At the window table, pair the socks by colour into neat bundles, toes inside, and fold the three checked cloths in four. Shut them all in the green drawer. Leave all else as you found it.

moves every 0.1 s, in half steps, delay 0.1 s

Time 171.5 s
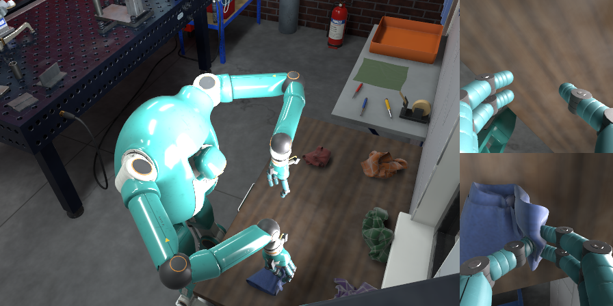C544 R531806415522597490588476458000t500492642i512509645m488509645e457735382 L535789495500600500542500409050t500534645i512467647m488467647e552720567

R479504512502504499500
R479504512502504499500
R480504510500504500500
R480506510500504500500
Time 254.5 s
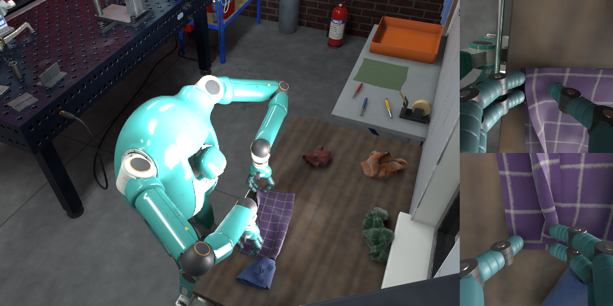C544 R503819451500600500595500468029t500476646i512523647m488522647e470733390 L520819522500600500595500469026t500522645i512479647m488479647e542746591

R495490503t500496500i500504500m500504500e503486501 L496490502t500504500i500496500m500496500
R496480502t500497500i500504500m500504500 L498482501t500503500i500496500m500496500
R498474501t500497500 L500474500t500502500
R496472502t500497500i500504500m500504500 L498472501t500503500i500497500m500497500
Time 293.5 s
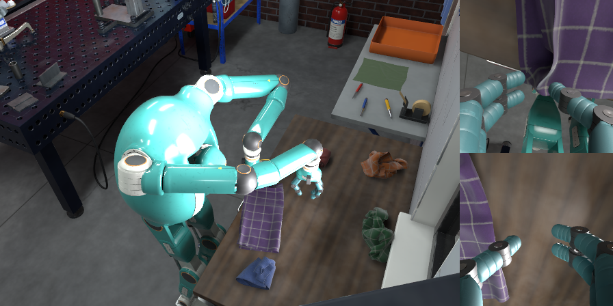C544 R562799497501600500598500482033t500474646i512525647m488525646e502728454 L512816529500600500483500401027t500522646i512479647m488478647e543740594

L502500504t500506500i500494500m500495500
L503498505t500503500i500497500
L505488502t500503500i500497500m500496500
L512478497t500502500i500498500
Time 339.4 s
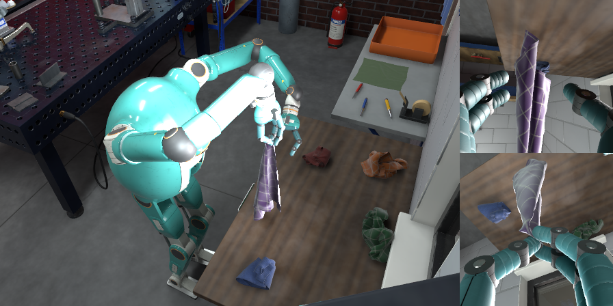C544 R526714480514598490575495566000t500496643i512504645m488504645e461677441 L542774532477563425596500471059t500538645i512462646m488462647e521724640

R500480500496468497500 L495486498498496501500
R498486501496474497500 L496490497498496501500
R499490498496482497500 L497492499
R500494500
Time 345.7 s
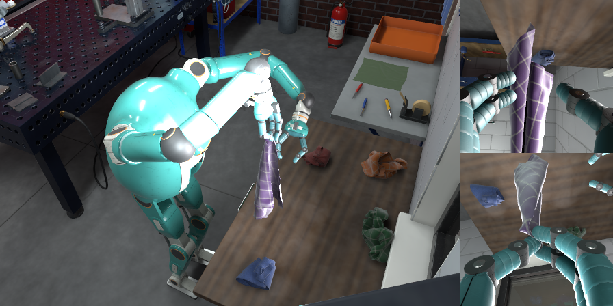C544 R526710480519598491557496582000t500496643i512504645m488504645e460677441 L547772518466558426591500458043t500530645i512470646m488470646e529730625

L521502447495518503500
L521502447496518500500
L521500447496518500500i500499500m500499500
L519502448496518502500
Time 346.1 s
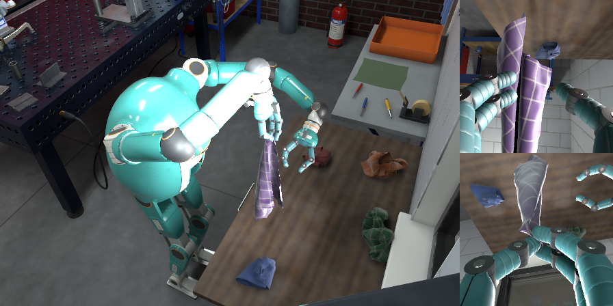C544 R526710480519598491557497582000t500496643i512504645m488504645e460677441 L551772507455555430584500446043t500531646i512470647m488471647e534735608

L517502458496514502500
L512502470498510501500
L506500486
hold
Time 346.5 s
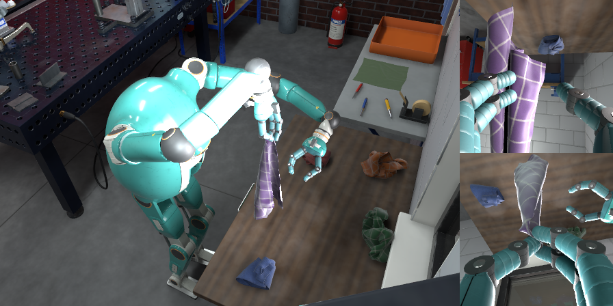C544 R526710480519598491557496582000t500496643i512504645m488504645e460677441 L555772498446553434577500436044t500531646i512470647m488470647e536736591

L500500500500500500500
hold
hold
hold
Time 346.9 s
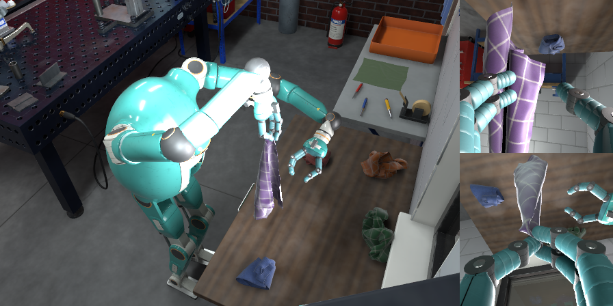C544 R526710480519598491557496582000t500496643i512504645m488504645e460677441 L555773497445553435577500436044t500531646i512470647m488470647e536736590

hold
R500500500498492501500 L500500504
R500500500496486502500 L499500507500498500500
R500500500496480502500 L498500510
R498498501495474503500 L495500512500496500500
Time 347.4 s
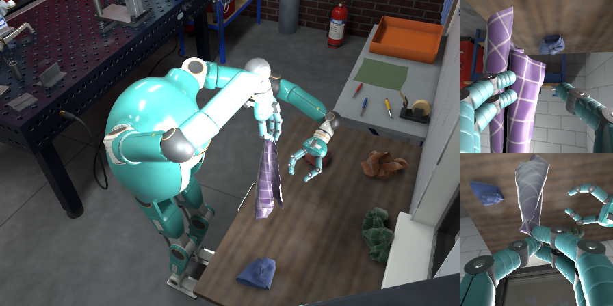C544 R526710480519598491553498585000t500496643i512504645m488504645e461677441 L555773498446553435577500436044t500531646i512470647m488470647e536736591

R498498501495470503500 L495500513500496500500
R499500503495470503500 L495500513500496500500
R498500501493470504500e498498501 L497500512
R498500501493470504500 L497500512500496500500
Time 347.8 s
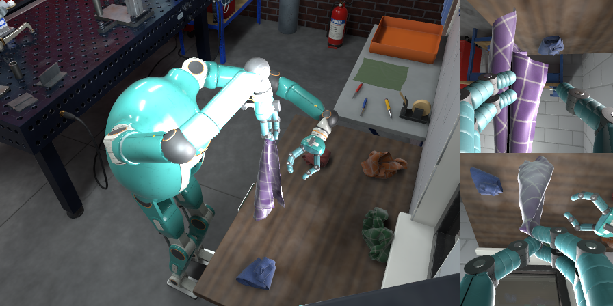C544 R526709481519598491534502594000t500496643i512504645m488504645e461678440 L554772501448553433579500439044t500531646i512470647m488470647e536737596

R498498501495470503500 L495500513
R500502500495470503500e496494500 L495502513500496500500
R500500500495470503500e490484503 L497500512
R498498501495470503500 L497498512500496500500
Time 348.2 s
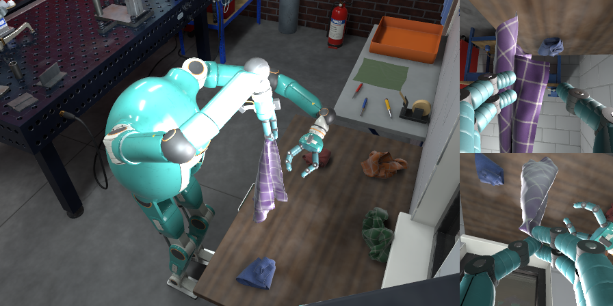C544 R525710481519598491511507599000t500496643i512503645m488504645e461677440 L553773504450553432581500441044t500531646i512470647m488470647e535737601

R498500501495470503500 L495500513
R498500501493470504500 L495502513500498500500
R500500500493470504500 L497500512500496500500
R500500500495470503500 L496500515500496500500
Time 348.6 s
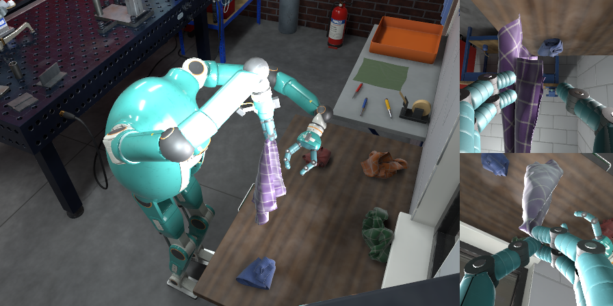C544 R525709481519598491488511599000t500496643i512503644m488504645e460676441 L552773506451553431582500443044t500531646i512470647m488470647e534737605

R498500501495470503500 L496500515500496500500
R498500501495470503500 L495500513
R498500501495472503500e498496501 L496500511500498500500
R500500500493472504500 L495500509500496500500
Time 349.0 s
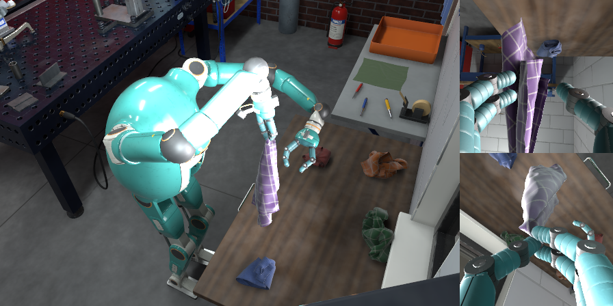C544 R525709481519598491466515593000t500496642i512503644m488504645e460678440 L551772509453553429583500445044t500531646i512470647m488470647e534736610

R500498500493470504500 L495500507500496500500
R498500501495470503500 L495502507500496500500
R498500501495470503500 L495500507500496500500
R498500501495470503500e496492500 L494500505500496500500
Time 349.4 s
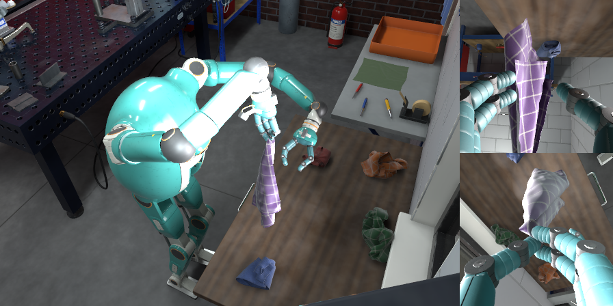C544 R525709481519598491446518582000t500496642i512503644m488504645e460677440 L550773511456553428585500447044t500531646i512470647m488470647e533736613

R500500500495470503500e490482503 L494500505500496500500
R499498498495470503500 L495500507500496500500
R498498501495470503500 L494498505498496501500
R498502501493470504500 L494500505498496501500
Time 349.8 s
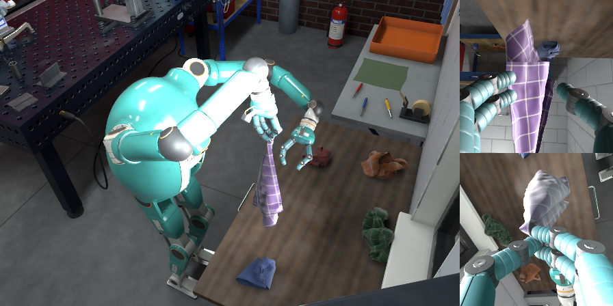C544 R524709481519598491429520567000t500496642i512503644m488504645e459676440 L549772512458553426587499450044t500531646i512470647m488470647e532736617

R498500501493470504500 L494500505500496500500
R499498503495470503500 L495500507500496500500
R500500500495470503500 L494500505500496500500
R500502500495470503500 L494500505500496500500
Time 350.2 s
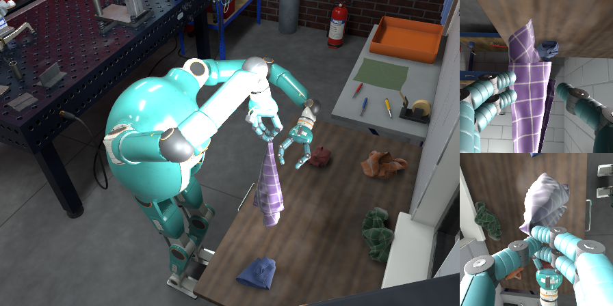C544 R524709481519598491415521548000t500496642i512503644m488504645e460677440 L548773513460553425588499453044t500531646i512470647m488470647e531736620

R498500501495470503500 L495500507500496500500
R498500501493470504500e498498501 L495500507501496502500
R500500500493472504500 L494500505500496500500
R500500500495472503500 L495500504500496500500
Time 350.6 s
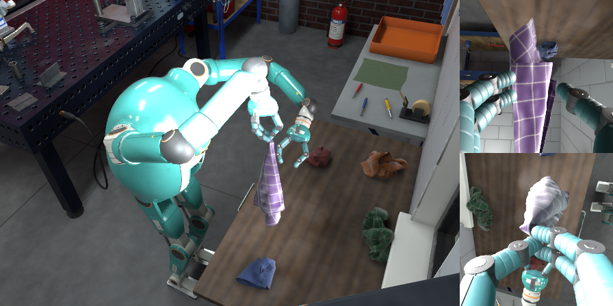C544 R524709481519598491406520527000t500497642i512503644m488504645e460677440 L546772515462553424590500456044t500531646i512470647m488470647e530735623

R500502500496476502500e496498497 L495502504
R500500500496482502500 L497500504500498500500
R498498501
hold
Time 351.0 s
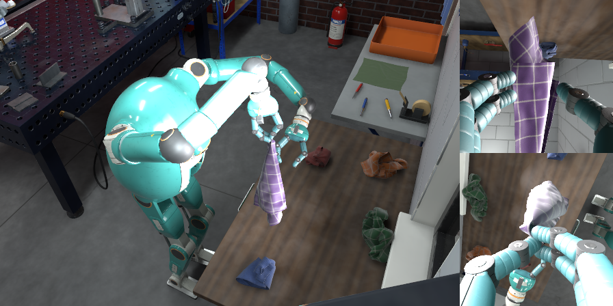C544 R524709481519598491402520509000t500497642i512503644m488504645e460677440 L546773516464553423591500458044t500531646i512470647m488470647e529734625

hold
hold
hold
hold
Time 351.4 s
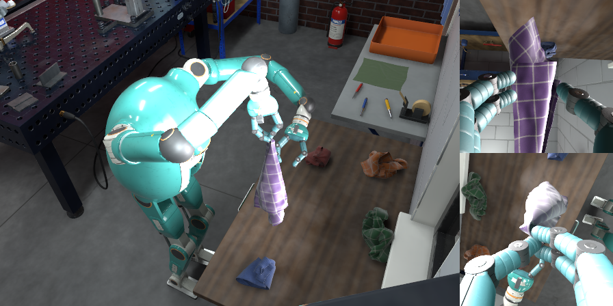C544 R524709481519598491402519508000t500497642i512503644m488504645e460677440 L546772516464553423591499458044t500531646i512470647m488470647e529734625

hold
hold
hold
hold
R500500500500504500500 L498500501500498500500t500497499i500502499m500502499
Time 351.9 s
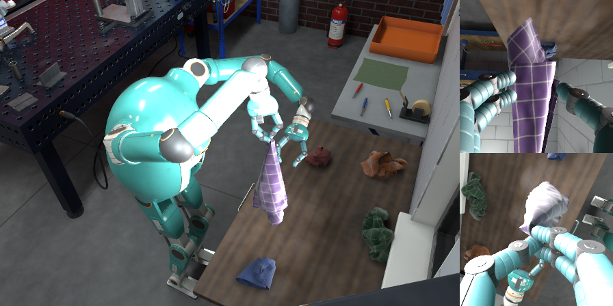C544 R524709481519598491402519508000t500497642i512503644m488504645e460677440 L546772516464553423591499458044t500531646i512470647m488470647e529734625

R500500500502508499500 L495500503t500490497i500508498m500508498
R500500500503514496500 L493502504500498500500t500497500i500502500m500502500
R500500500504518498500 L491500504500496500500t500490498i500508499m500508499
R500500500504520498500 L489500505500496500500t500502502i500500501m500499501
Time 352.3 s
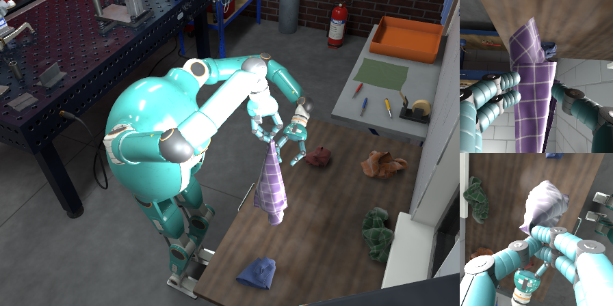C544 R524709481519598491403521516000t500497642i512503644m488504645e460677440 L544773516466553422591500459034t500525644i512474646m488475646e528734626

R500500500504520498500e496492502 L491500504500496500500
R502500499504520498500 L491500504500496500500
R502498499504520498500 L489500505500496500500
R500498500504520498500 L489500505500496500500t500501500
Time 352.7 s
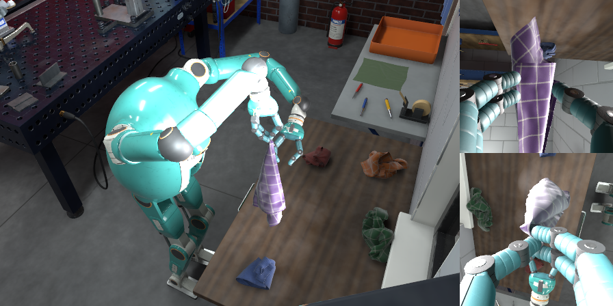C544 R524709481519598491407521531000t500497642i512503645m488504644e459676440 L542773517468553421593499462035t500526646i512475646m488475647e527733629

R500500500504520498500 L491500504500496500500
R500500500505520497500i500486493 L491500504500496500500
R500500500505522497500 L489500505500496500500
R500500500504522498500 L491502504500494500500
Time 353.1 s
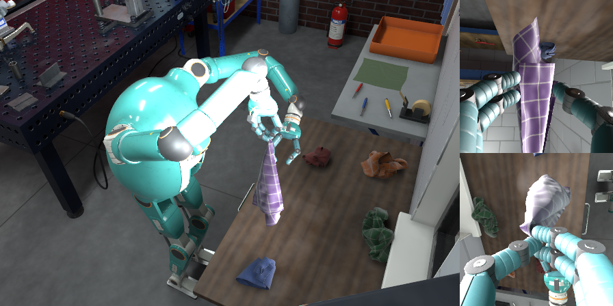C544 R524709481519598492414521546000t500497642i512504645m488503644e459675440 L540772518471553420594499465035t500527646i512475646m488474647e526732631

R500500500504520498500 L491500504
R500500500504520498500 L491500504500496500500
R502500499504520498500 L489500505500496500500
R502500499504520498500 L489500505500496500500
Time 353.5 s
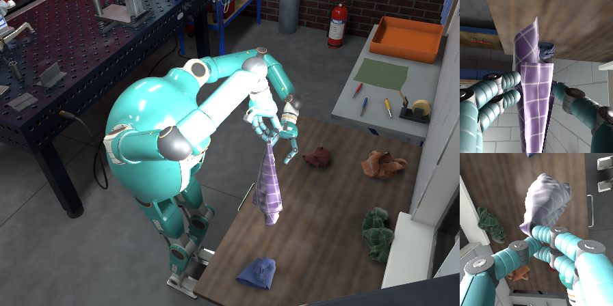C544 R524709481519598491422520560000t500497642i512504645m488503644e459675440 L538773519474553419595499469035t500527646i512475646m488474647e525731634

R500500500504520498500e495492503 L489500505500496500500
R500500500504520498500 L491502504500496500500
R500498500505520497500 L491500504501496502500
R500502500505520497500 L491502504501496502500
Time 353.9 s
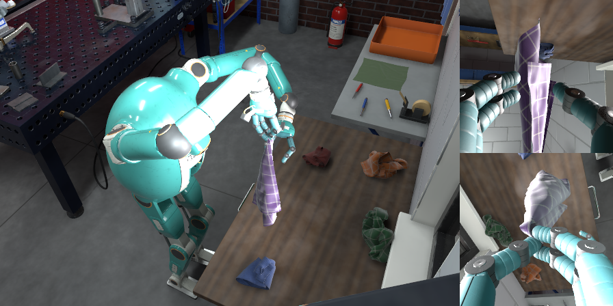C544 R524709481519598491433520571000t500497642i512504645m488503644e458674441 L536772520476553418596499471035t500527646i512475646m488474647e523729636

R500500500504520498500 L491500504500496500500
R500498500502516499500 L493500504
R500500500502512499500 L495500503500498500500
L496500502
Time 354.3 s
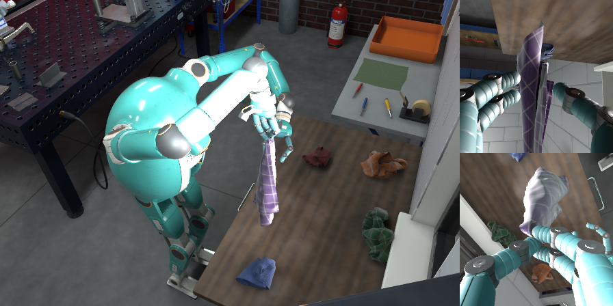C544 R524709481519598491443518580000t500497642i512504645m488503644e458674441 L534772521478553418596500474035t500527646i512475646m488474647e523728638

hold
hold
hold
hold
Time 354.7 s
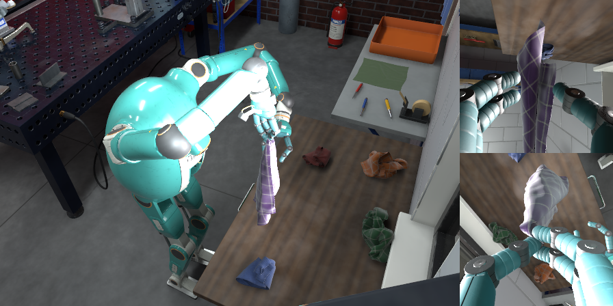C544 R524709481519598491444518581000t500497642i512504645m488503644e458674441 L534772521478553418597500474035t500527646i512475646m488474647e522728638

hold
hold
hold
hold
